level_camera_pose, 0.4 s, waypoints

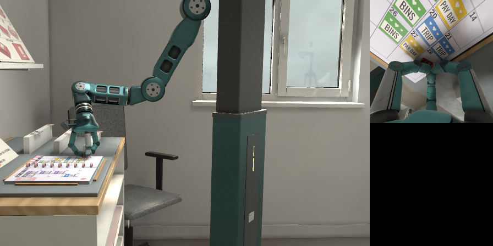R -352 325 1592, 1 100 -2, -40 3 92, 1, tips 0 -10 136, 7 4 137, -7 4 136. Base. Camera 1205, 0 12 99, 100 -2 0
R412581648501600498460503592001t500500500i500500500m500500500 B500500500

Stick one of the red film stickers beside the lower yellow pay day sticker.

R412580647501600498460503592000t500503498i495497496m504498497
